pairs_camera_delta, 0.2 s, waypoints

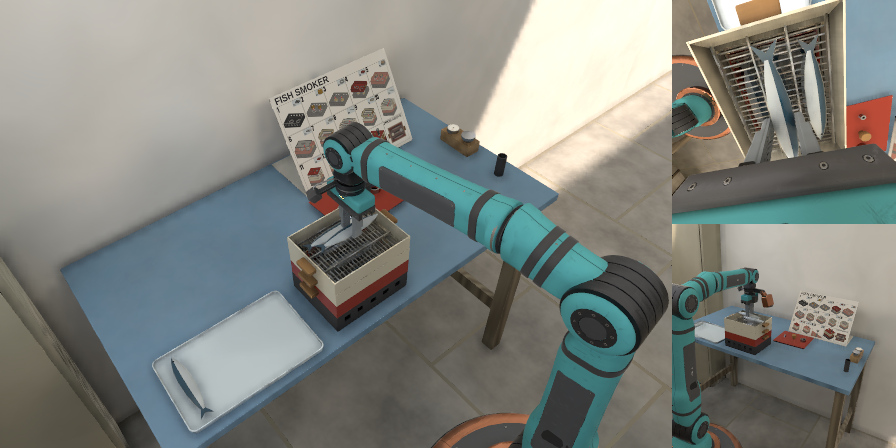R 34 6 1286, 3 70 71, -62 -55 57, 30. Base. Camera 1933, -3 -70 -72

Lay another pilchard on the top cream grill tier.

position x=+1 y=+10 z=+12 grip=-1 | base forward=+0 left=+0 turn_left=+0.0
